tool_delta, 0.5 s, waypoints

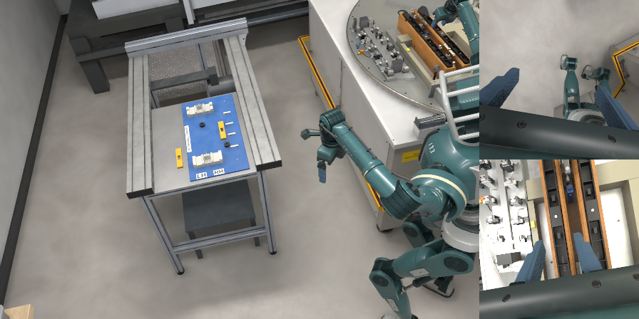R 778 1208 1864, -11 87 47, 98 1 22, 42. L 152 1113 957, 0 100 0, 57 0 82, 110. Base. Camera 1560, -10 73 68, 99 14 0

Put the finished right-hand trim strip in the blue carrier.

R500499500500500500500 L501499501500500500500 B467465474
